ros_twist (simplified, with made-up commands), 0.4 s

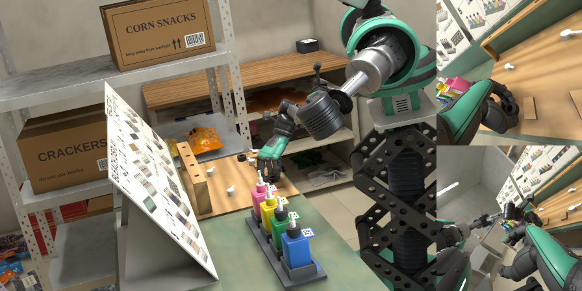R 197 -6 183, -59 80 -1, 81 59 -1, 51, tips 15 14 124, 24 80 126, 6 80 125, -10 40 66, -21 39 60. L 400 194 25, -1 0 -100, -69 -72 0, 28, tips 15 -23 124, 24 -65 125, 6 -67 125, -10 -40 66, -21 -39 60. Base. Camera 200 1676 707, 22 -91 -34, -97 -17 -17

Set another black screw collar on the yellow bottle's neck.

right_twist: {linear: {x: 0.000, y: 0.000, z: 0.000}, angular: {x: 0.00, y: 0.00, z: 0.00}}
right_gripper: {position: 0.051}
right_thumb: {thumb_x: 0.000, thumb_y: 0.000, thumb_z: 0.000}
right_index: {index_x: 0.000, index_y: 0.000, index_z: 0.000}
right_middle: {middle_x: 0.000, middle_y: 0.000, middle_z: 0.000}
right_ring: {ring_x: 0.000, ring_y: 0.000, ring_z: 0.000}
right_little: {little_x: 0.000, little_y: 0.000, little_z: 0.000}
left_twist: {linear: {x: -0.005, y: 0.063, z: 0.082}, angular: {x: 0.00, y: 0.00, z: 0.22}}
left_gripper: {position: 0.011}
left_thumb: {thumb_x: 0.001, thumb_y: -0.011, thumb_z: -0.002}
left_index: {index_x: -0.002, index_y: 0.008, index_z: -0.001}
left_middle: {middle_x: -0.001, middle_y: 0.005, middle_z: -0.002}
left_ring: {ring_x: 0.000, ring_y: 0.000, ring_z: -0.011}
left_little: {little_x: 0.002, little_y: -0.001, little_z: -0.011}
cmd_vel: {linear: {x: 0.000, y: 0.000}, angular: {z: 0.000}}
